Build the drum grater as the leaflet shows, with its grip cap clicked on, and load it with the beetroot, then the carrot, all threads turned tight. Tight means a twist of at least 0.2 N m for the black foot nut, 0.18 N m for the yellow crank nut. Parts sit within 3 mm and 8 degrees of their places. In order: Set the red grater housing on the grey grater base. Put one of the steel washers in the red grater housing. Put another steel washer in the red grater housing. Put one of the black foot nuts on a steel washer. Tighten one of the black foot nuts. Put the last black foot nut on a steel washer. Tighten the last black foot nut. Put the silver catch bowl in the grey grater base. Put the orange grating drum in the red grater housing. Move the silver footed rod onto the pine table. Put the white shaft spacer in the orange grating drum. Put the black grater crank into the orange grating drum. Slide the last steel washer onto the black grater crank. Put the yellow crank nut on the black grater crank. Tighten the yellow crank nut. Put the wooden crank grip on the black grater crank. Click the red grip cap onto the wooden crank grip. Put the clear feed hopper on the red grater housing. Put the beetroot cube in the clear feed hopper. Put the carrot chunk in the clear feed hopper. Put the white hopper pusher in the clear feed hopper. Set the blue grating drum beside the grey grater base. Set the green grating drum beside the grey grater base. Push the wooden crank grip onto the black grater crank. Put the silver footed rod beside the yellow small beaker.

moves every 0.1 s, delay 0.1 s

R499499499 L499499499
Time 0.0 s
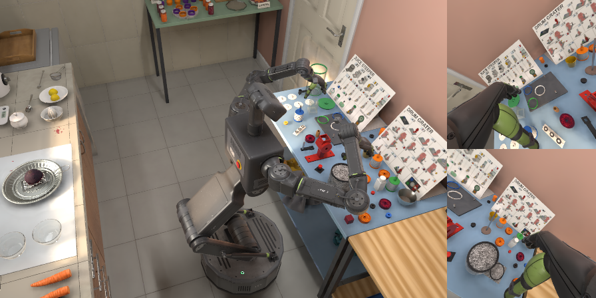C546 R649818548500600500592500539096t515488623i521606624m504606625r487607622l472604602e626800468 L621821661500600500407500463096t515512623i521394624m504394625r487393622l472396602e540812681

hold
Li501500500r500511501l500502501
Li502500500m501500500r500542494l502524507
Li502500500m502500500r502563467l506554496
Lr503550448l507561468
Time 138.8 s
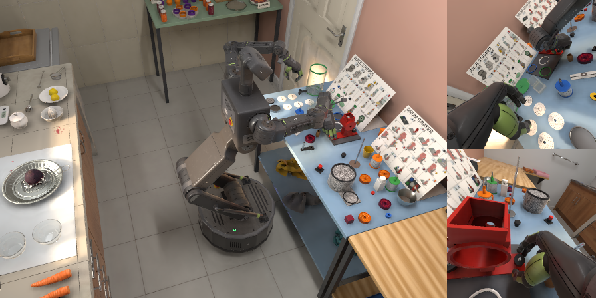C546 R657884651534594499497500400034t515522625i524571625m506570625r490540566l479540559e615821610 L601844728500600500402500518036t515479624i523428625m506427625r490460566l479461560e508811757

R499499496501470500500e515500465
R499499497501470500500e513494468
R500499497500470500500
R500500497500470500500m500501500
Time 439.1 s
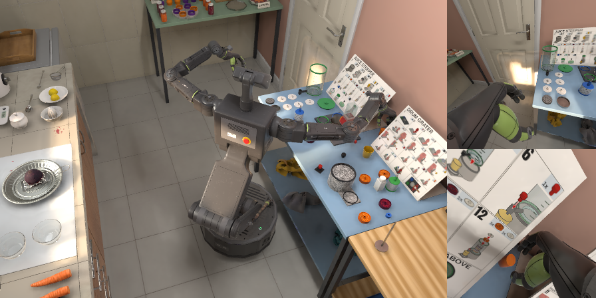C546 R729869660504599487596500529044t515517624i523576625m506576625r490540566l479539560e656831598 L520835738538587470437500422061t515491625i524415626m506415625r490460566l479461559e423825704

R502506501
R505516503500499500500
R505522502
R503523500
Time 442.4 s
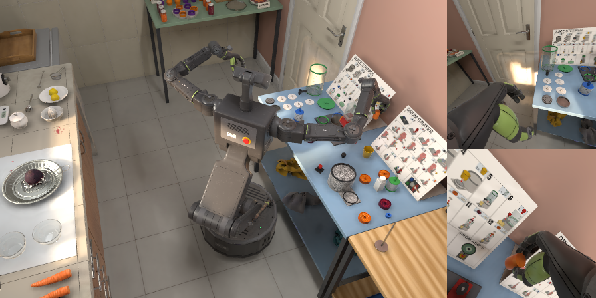C546 R708840656504599488595500530025t515527624i524568625m506567625r490541557l478541551e655824591 L520835738538587470437500422061t515491625i524415626m506415625r490460566l479461559e423825704

R468451499500498501500r500501499
R468451499499498500500
R465455500499498500500
R462462500500497500500
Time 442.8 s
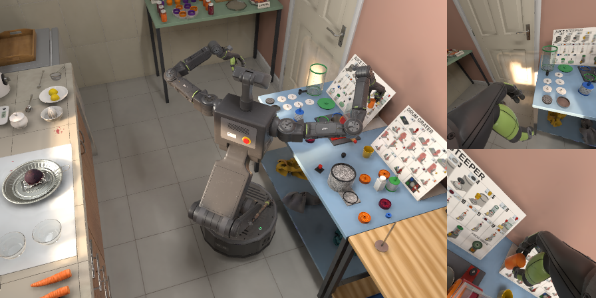C546 R694820656505599487595500533025t515527624i524568625m506567625r490542556l478541551e655817594 L520835738538587470437500422061t515491625i524415626m506415625r490460566l479461559e423825704

R458477500500496500500e497484497
R456493500499496500500e495482485
R461505500499496501500e496490484
R469511500500497501500e498497489
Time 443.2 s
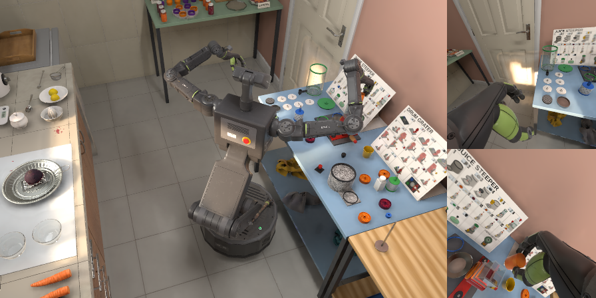C546 R677815655506599487592499538025t515527624i524568625m506567625r490542556l478541551e653811590 L520835738538587470437501422061t515491625i524415626m506415625r490460566l479461559e423825704

R483509501500498501500t502510497r499501500
hold
R499500500
hold
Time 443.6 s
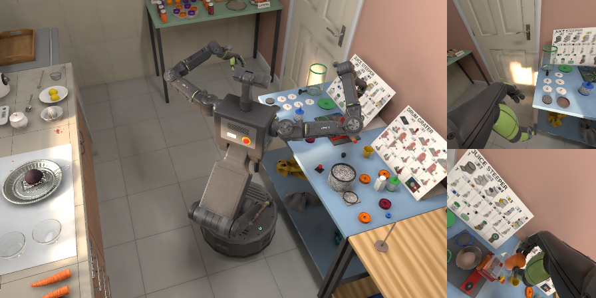C546 R673817656506599487592500540025t516527624i524568625m506567625r490543556l478541551e653812588 L520835738538587470437501422061t515491625i524415626m506415625r490460566l479461559e423825704

R500499499
R501504498502500500500
R502508497504500500500
R502509497
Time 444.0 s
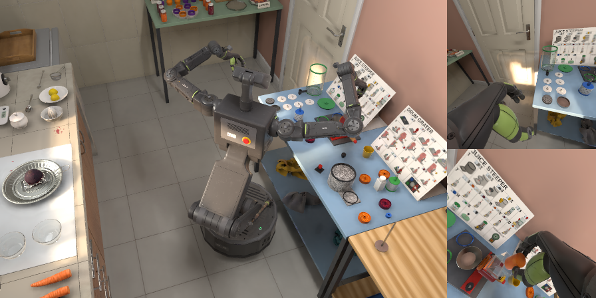C546 R673819655506599490592499540025t516527624i524568625m506567625r490543556l478541551e653813586 L520835738538587470437501422061t515491625i524415626m506415625r490460566l479461559e423825704

R501508498502500500500
R499512500
R499516500t500510498i499494498
R499516500
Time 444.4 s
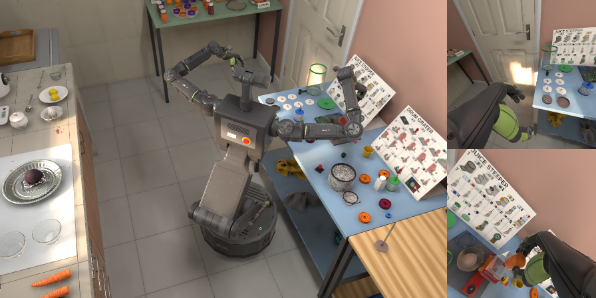C546 R673825655506599491592498540025t516527624i524568625m506567625r490543556l478541551e653816583 L520835738538587470437501422061t515491625i524415626m506415625r490460566l479461559e423825704

R500513499
hold
R499501500
hold
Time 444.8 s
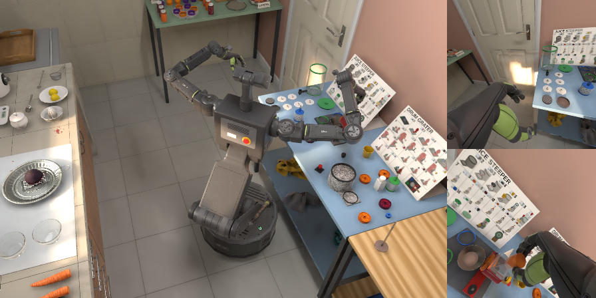C546 R673829655506599491592498540025t515527624i524568625m506567625r490543556l478541551e653818582 L520835738538587470437501422061t515491625i524415626m506415625r490460566l479461559e423825704

R499499500
Rt500508498i499496499m500496499
Rt500503500i500499500m500499500
Rt500499500i500501500m500501500
Rt500497500i500503500m500503500
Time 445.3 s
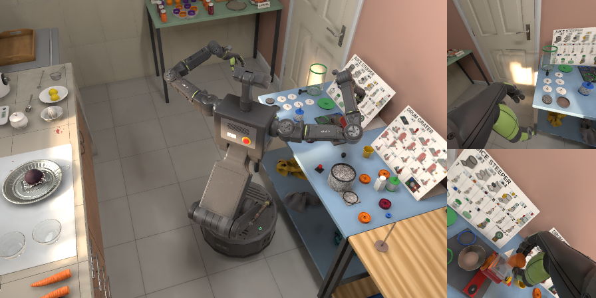C546 R673829655506599491592498540027t515526624i524568625m506567625r490543556l478541551e653818582 L520835738538587470437501422061t515491625i524415626m506415625r490460566l479461559e423825704

Rt500495500i500505500m500505500
hold
hold
Rm500502500r500499502l500499501
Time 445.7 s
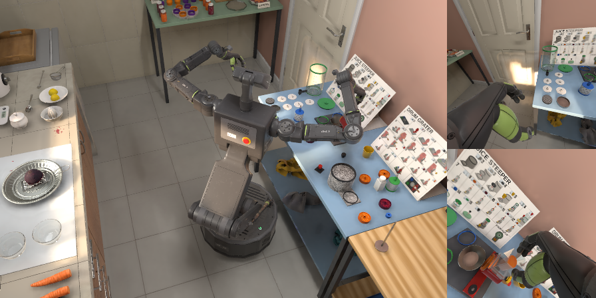C546 R673829655506599491592498540036t515521624i524573625m506572625r490543556l478541551e653818582 L520835738538587470437501422061t515491625i524415626m506415625r490460566l479461559e423825704

Rt500499500r501497504l500499503
Rr500498506l501497504
R500497500r500499503l501499505
R499487501r500500502
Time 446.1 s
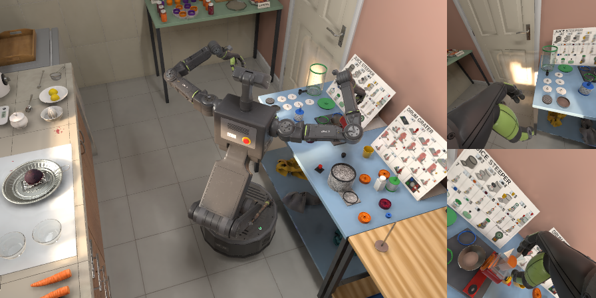C546 R673829655506599491592498540038t515520624i524573625m506574625r490540561l478539555e653818582 L520835738538587470437501422061t515491625i524415626m506415625r490460566l479461559e423825704

R498478502r500500502l500501503
R498483501l500500502
R499493500r500500502
Rr500500502l501500501
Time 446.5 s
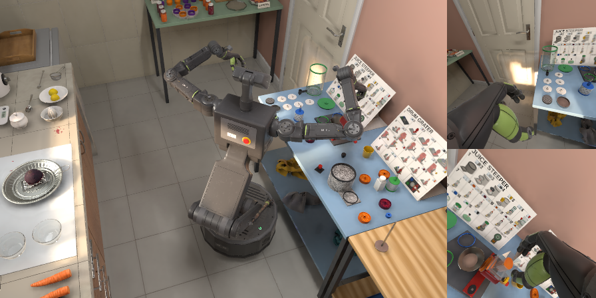C546 R673822656506599491592498540038t515520624i524573625m506574625r490540563l478539558e654815585 L520835738538587470437501422061t515491625i524415626m506415625r490460566l479461559e423825704

Rr500500502l501500501
Rr500500502
hold
R500500500
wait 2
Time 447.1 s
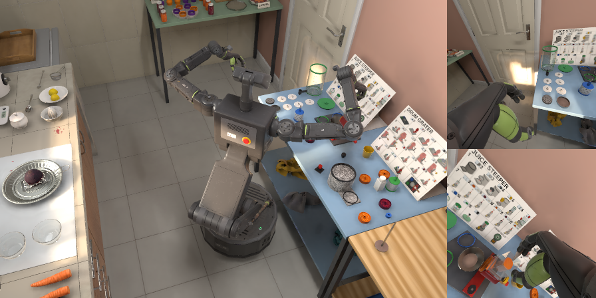C546 R673823656506599491592498540038t515520624i524573625m506574625r490540566l479539559e654815585 L520835738538587470437501422061t515491625i524415626m506415625r490460566l479461559e423825704

hold
R500485499t500488500i500512500m500512500
R500473499
R499478500
hold
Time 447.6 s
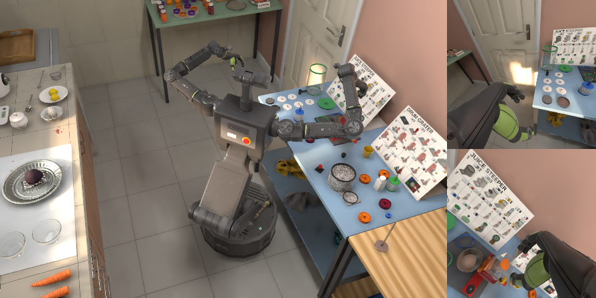C546 R673816655506599492592498540058t515510624i524584625m506584625r490540566l479539559e653812588 L520835738538587470437501422061t515491625i524415626m506415625r490460566l479461559e423825704

hold
hold
hold
R499499500 B500500493
B500500482
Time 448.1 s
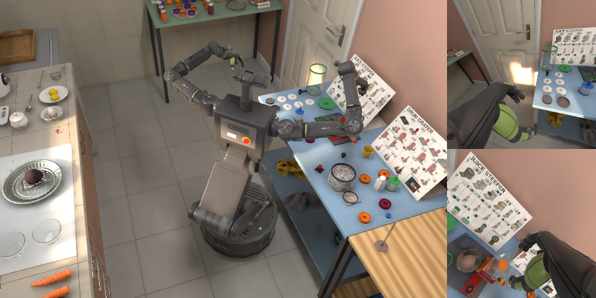C546 R673815655506599491592498540062t515508624i524585625m506585625r490540566l479539559e653812587 L520835738538587470437501422061t515491625i524415626m506415625r490460566l479461559e424825704

B500500468
R500499499 B500500456
B500500445
B500500437
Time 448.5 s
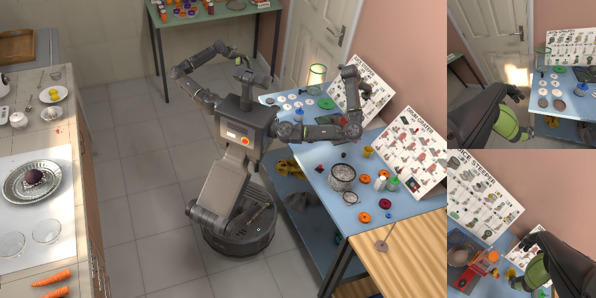C546 R677815639505599491595498530062t515508624i524585625m506585625r490540566l479539559e649812571 L534835737535587466429501429061t515491625i524415626m506415625r490460566l479461559e436825716

B500500431
B500500426
B500500424
B500500425
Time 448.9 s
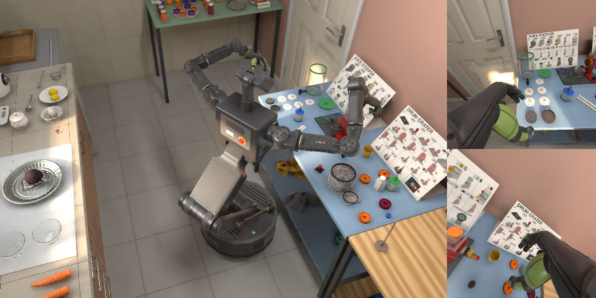C546 R679815606503599490600498509062t515508624i524585625m506585625r490540566l479539559e637812545 L559835732527587459416500446061t515491625i524415626m506415625r490460566l479461559e460825732

B500500428
B500500433
B500500440
B500500449
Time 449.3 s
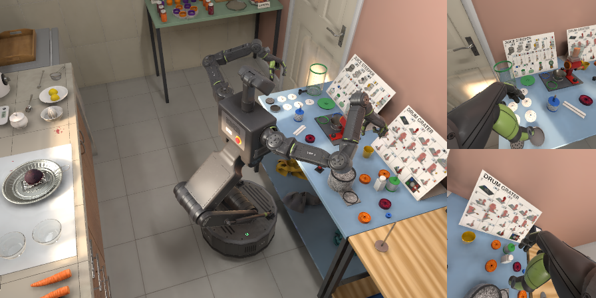C546 R674815574501599490599498488062t515508624i524585625m506585625r490540566l479539559e621812523 L584835722518587455407500465061t515491625i524415626m506415625r490460566l479461559e485825743

B500500460
B500500473
B500500487
hold
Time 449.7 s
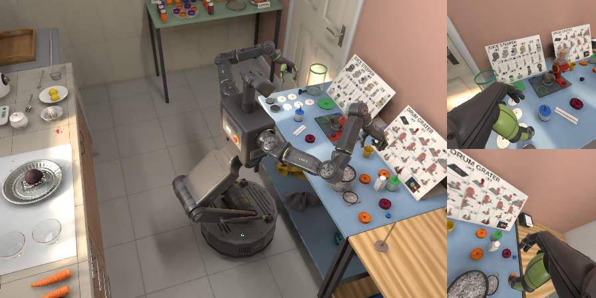C546 R668815558499599490597498477062t515508624i524585625m506585625r490540566l479539559e612812515 L595835715513587453403500475061t515491625i524415626m506415625r490460566l479461559e497825745

hold
R507511500501507499500 B500500500
R515523500501514499500
R519529499501517499500
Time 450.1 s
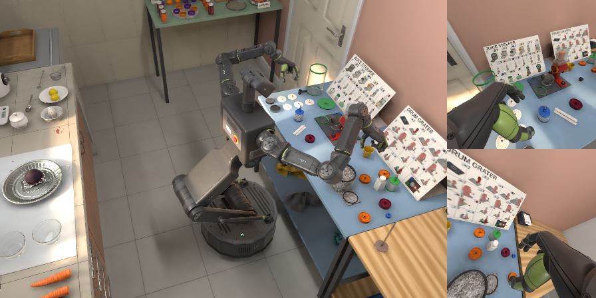C546 R670819558499600491595498470062t515508624i524585625m506585625r490540566l479539559e613813515 L595835715513587453403501475061t515491625i524415626m506415625r490460566l479461559e497825745

R519528500501518499500
R518528500502518499500
R517528500502517499500
R517527499501517499500
